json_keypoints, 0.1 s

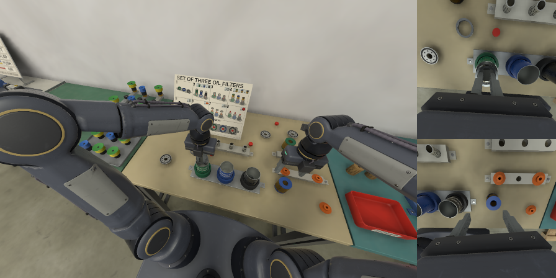R 352 -210 151, 0 0 -100, 10 -100 0, 74. L 343 126 120, 0 0 -100, 0 -100 0, 15. Base. Camera 46 19 621, 62 16 -77, 25 -97 0
{"right": {"points": [351.9, -209.8, 271.4, 347.6, -163.0, 151.4, 356.6, -256.3, 151.3]}, "left": {"points": [342.6, 125.7, 240.1, 342.8, 108.5, 120.0, 342.8, 143.8, 120.1]}, "base": [0.0, 0.0, 0.000]}

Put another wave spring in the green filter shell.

{"right": {"points": [351.7, -209.6, 271.5, 347.4, -162.8, 151.5, 356.5, -256.2, 151.4]}, "left": {"points": [343.1, 125.7, 239.1, 343.3, 105.7, 119.1, 343.3, 145.1, 119.0]}, "base": [0.1, 0.1, 0.000]}
